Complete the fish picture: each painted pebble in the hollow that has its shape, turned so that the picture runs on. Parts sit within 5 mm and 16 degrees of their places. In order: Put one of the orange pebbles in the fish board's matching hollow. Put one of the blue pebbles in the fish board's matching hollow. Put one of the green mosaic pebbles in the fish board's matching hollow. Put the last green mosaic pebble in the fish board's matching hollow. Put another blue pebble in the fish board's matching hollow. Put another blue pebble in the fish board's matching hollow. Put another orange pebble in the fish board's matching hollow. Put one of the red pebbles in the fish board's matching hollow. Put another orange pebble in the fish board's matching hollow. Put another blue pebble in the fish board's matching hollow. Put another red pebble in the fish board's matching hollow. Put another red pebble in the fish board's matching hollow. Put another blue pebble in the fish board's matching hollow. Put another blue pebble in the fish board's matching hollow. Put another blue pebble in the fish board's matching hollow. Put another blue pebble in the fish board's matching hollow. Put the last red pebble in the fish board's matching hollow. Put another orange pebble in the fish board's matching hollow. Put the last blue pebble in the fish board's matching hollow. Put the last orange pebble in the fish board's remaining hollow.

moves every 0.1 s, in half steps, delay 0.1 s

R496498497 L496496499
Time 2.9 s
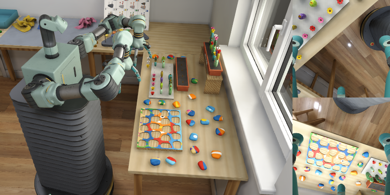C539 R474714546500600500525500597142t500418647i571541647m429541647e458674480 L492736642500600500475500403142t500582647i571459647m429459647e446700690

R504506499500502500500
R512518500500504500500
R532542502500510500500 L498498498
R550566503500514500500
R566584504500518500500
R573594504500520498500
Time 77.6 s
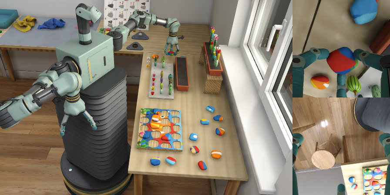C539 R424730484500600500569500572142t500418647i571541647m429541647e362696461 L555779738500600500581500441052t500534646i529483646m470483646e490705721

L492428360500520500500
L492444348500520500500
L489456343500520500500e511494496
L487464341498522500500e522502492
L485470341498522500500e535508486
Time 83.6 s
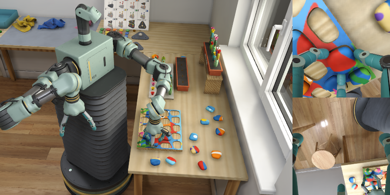C539 R424730484500600500569500572142t500418647i571541647m429541647e362696461 L514787511500600500483500402053t500534646i529483646m470483646e525722581

L501494504t500501500
L501478504
L502454511i502499500m499499500
L507426538500494500500t500501501e529464530
L513408574500488500500m499499501
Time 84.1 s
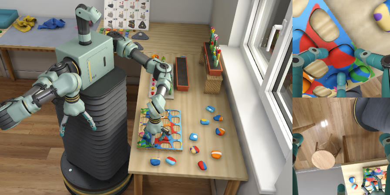C539 R424730484500600500569500572142t500418647i571541647m429541647e362696461 L514786511500600500483500402056t500536646i531483646m469482646e526720581

L522410610500482500500t500501501
L526422633500480500500t500501500
L527438646500478500500
L526448652500476500500
L524458655502474500500e545492637
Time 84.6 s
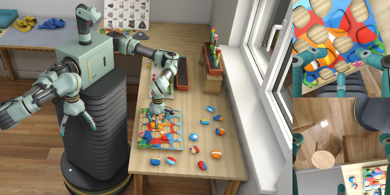C539 R424730484500600500569500572142t500418647i571541647m429541647e362696461 L518769529501600500492500400059t500537647i532482646m468481647e538712600

L523464657502474502500
L523470659502474502500
L523476659502474502500
L520480661502474500500
L519484660502474500500
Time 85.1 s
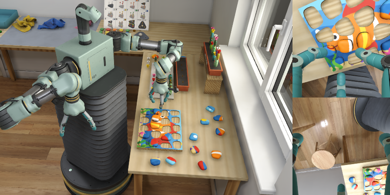C539 R424730484500600500569500572142t500418647i571541647m429541647e362696462 L524761565500600499513499401059t500538646i532482646m468481647e546710632

L517486660502474500500
L514488661502474500500
L512490661500476500500
L512492661500476500500
L510494661500474500500
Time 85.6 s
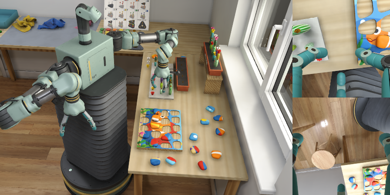C539 R424730484500600500569500572142t500418647i571541647m429541647e362696462 L528758598500600500531500405059t500538646i532482646m468481647e541708667

L511496659502474500500
L509496658502474500500
L508498660502474500500
L504498660500474500500
L500500661500474500500
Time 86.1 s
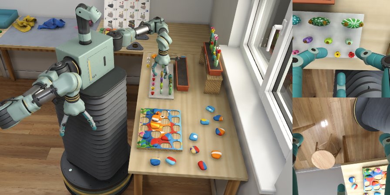C539 R424730484500600500569500572142t500418647i571541647m429541647e362696461 L530757632500600500549500413059t500538646i532482646m468481647e519705702

L498500660500474500500
L498502660502474500500e353474580
L496504660502474500500e360478561
L497508658502474500500e369484548
L495510658500474500500
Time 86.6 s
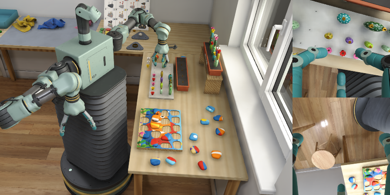C539 R424730484500600500569500572142t500418647i571541647m429541647e362696461 L530758666500600500564500423059t500538646i532482646m468481647e487699722

L492514659500474498500
L490516659502476498500
L490520659502476498500e423492510
L489526657502476500500e438500507
L487532654500474500500e450510505
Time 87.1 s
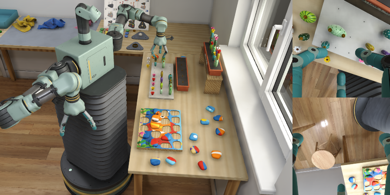C539 R424730484500600500569500572142t500418647i571541647m429541647e362696461 L529762700500600500577500436059t500538646i532482646m468481647e465696727

L485540652500474500500e465516504
L484548650500476500500
L483564641502478498500
L484574625502480498500
L487574589502486498500
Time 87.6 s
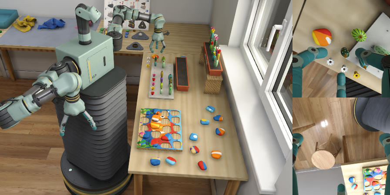C539 R424730484500600500569500572142t500418647i571541647m429541647e362696461 L526771732500600499587500451059t500538646i532482646m468481647e457699728

L492562553502492500500e510536502
L496538524
hold
L498502502
hold
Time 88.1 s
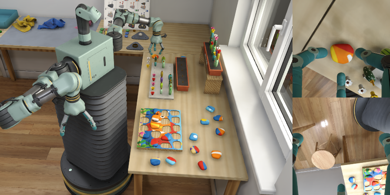C539 R424730484500600500569500572142t500418647i571541647m429541647e363696461 L525783744500600500590500457059t500538646i532482646m468481647e459705728

hold
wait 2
L496498497
hold
L496498497
hold
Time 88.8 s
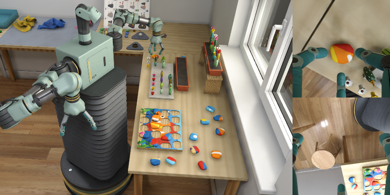C539 R424730484500600500569500572142t500418647i571541647m429541647e363696461 L525783744500600500590500457059t500538646i532482646m468481647e459705728

hold
L498506500500498500500t500503500i503498501m497498500
L498516500500496498500
L500530500t500503500
L500538500500496498500i501499500
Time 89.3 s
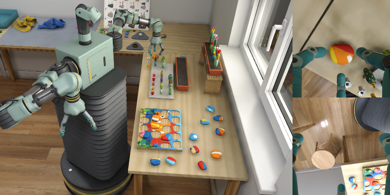C539 R424730484500600500569500572142t500418647i571541647m429541647e363696461 L525785743500600500591500458064t500540646i535480647m466480647e459706728

L498538500500498500500
L498532500
L498518500
hold
hold
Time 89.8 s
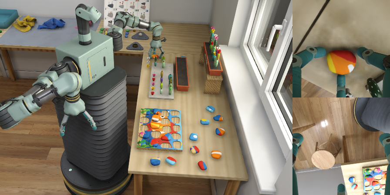C539 R424730484500600500569500572142t500418647i571541647m429541647e363696461 L525792743500600500591500459066t500541646i535480647m465479647e460709728

hold
Lt500496500i496502500m503503500
Lt500489500i490506500m509506500
Lt500497499i495503499m505503499
Lt500493498i490506497m510506497
Lt500491497i486508495m514508495
hold
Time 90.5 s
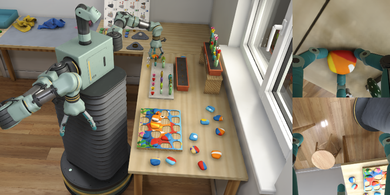C539 R424730484500600500569500572142t500418647i571541647m429541647e363696461 L525792743500600500591500459055t500536646i531483646m469482646e460709728

L498494500
L498478500
L496454499e487482502
Re498494502 L498414491e484462501
L497384475500502500500e482444501
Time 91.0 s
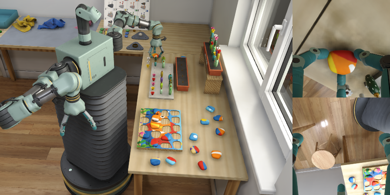C539 R424730484500600500569500572142t500418647i571541647m429541647e363696461 L525790743500600500591500459053t500534646i530483646m470483646e460708728

L500378435500504500500e478440500
L502398394500508500500
L503424364500510500500
L504444350500512500500
L505458344500512500500e525494499
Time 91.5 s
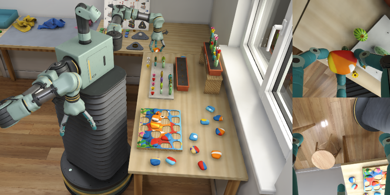C539 R424730484500600500569500572142t500418647i571541647m429541647e362695462 L525768729501600500590500456053t500534646i530483646m470483646e456698728

L504466340498512500500
L504472340498512500500
L504478340498512502500
L504482340498512502500i488507497m512508497e594514487
L504486340498512502500e612520478
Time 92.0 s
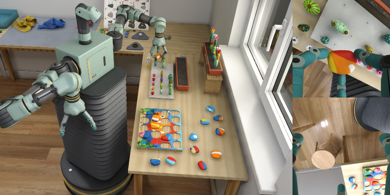C539 R424730484500600500569500572142t500418647i571541647m429541647e362695462 L527761692500600501585500448053t500534646i530483646m470483646e465697727

L504488338498512500500e626526469
L504490340500512500500e640526457
L506494340500512500500
L506496338498512500500
L506498338498514500500
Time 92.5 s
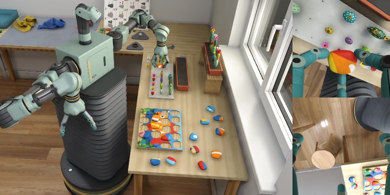C539 R424730484500600500569500572142t500418647i571541647m429541647e362695462 L529760657500600501580500440053t500535646i529484646m470484646e492701720

L504498338498512500500
L502498340500512500500
L502500340500512500500
L504500338498512500500
L504502338498514500500
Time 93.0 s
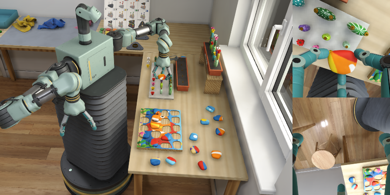C539 R424730484500600500569500572142t500418647i571541647m429541647e362695462 L530760623500600501574501433053t500535646i529484646m470484646e524706696

L504504338498512500500i489507496m512507496e586514335
L504508340498512500500e569506330
L504512340498512500500e552510331
L504516340500512500500
L504518340500512500500
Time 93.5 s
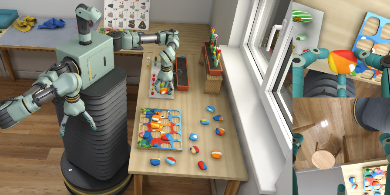C539 R424730484500600500569500572142t500418647i571541647m429541647e362696462 L532762589500600500568500427053t500535646i530484646m470484646e543709661

L505524342498512498500
L505530344498512498500
L504540348498512500500
L505552354498512500500
L505564369498512500500
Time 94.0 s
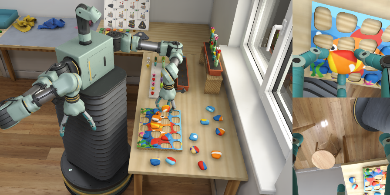C539 R424730484500600500569500572142t500418647i571541647m429541647e362695462 L533769555500600501562501421053t500535646i530484646m470484646e545712627

L504566403
L503558442
L502538476
Li490508496m512508496
hold
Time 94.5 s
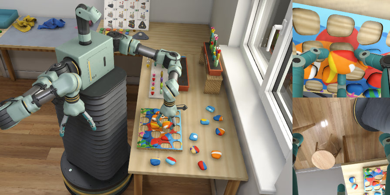C539 R424730484500600500569500572142t500418647i571541647m429541647e362695462 L534781538500600501558501418053t500535646i530484646m470484646e540719608

hold
hold
hold
hold
L501496506
hold
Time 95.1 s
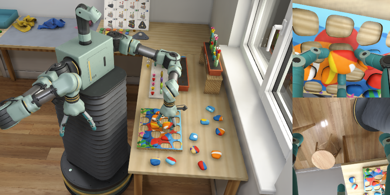C539 R424730484500600500569500572142t500418647i571541647m429541647e362695462 L534781538500600500558500418053t500535646i530485646m470484646e540719608

hold
hold
hold
L499502504
L499510504
L499520506500498500500
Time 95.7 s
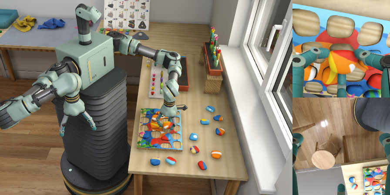C539 R424730484500600500569500572142t500418647i571541647m429541647e362695462 L534782538500600500558500418053t500535646i530485646m470484646e540719609

L499526504
L499524504
L500518502
L500510502
hold
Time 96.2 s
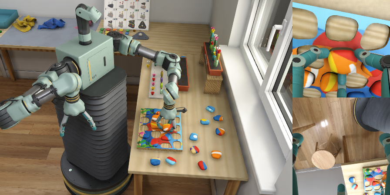C539 R424730484500600500569500572142t500418647i571541647m429541647e362695462 L534787539500600500559500419053t500535646i530485646m470484646e540722609

Lt500490497i489506496m511509496
hold
hold
Lt500495499i495504499m506504498
Lt500499500i501500500m500499500
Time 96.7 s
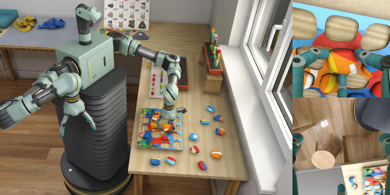C539 R424730484500600500569500572142t500418647i571541647m429541647e362695462 L534787539500600500559500419053t500535646i529484646m469485646e540723609

L499490504t500501500i502500500m499499500
L499478504t500501500m499499500
L499456504i501499500
L500430502i501498500m499499500
L500420502m499498500
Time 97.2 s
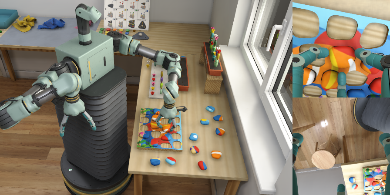C539 R424730484500600500569500572142t500418647i571541647m429541647e362695462 L534783539500600500559500419056t500536646i531484646m468483646e540721609

L498430502i501498500
L497452504
hold
hold
L502496502
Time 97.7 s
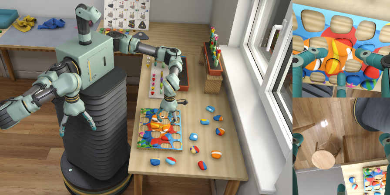C539 R424730484500600500569500572142t500418647i571541647m429541647e362695462 L534772539500600500559500419058t500537646i532482646m468482646e541713609

hold
hold
B500500499
B501502491
B502506475
B504510457
